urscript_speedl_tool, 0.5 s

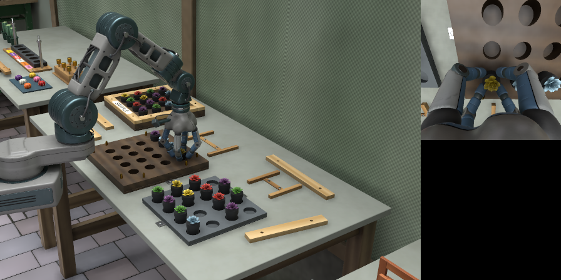R -89 849 1724, 0 100 0, 18 0 98, 34, tips 0 -26 157, 28 0 157, 0 26 158, -25 0 158. Base. Camera 894, 1 42 91, 100 -1 0

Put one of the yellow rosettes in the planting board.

speedl(in_tool([0.000, 0.000, 0.000, 0.00, 0.00, 0.00]), a=5)
rq_move(167)
set_thumb([0.000, -0.027, 0.001])
set_index([0.027, 0.000, 0.003])
set_middle([0.000, 0.031, 0.002])
set_ring([-0.033, 0.000, 0.003])
set_base([0.000, 0.000, 0.000])
